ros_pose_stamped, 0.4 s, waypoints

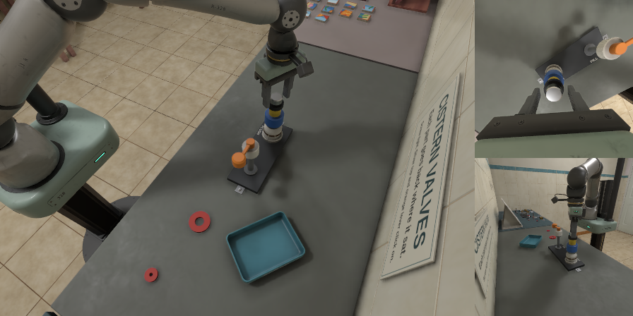R 538 445 171, 0 0 -100, -48 -88 0, 55. Camera 712 -33 646, -30 46 -83, 87 49 -4
pose: {position: {x: 0.5376, y: 0.4450, z: 0.1713}, orientation: {x: 0.969, y: -0.248, z: 0.001, w: 0.000}}
gripper: {position: 0.0550}

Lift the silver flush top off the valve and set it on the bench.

pose: {position: {x: 0.5376, y: 0.4449, z: 0.1717}, orientation: {x: 0.969, y: -0.248, z: 0.001, w: 0.000}}
gripper: {position: 0.0002}
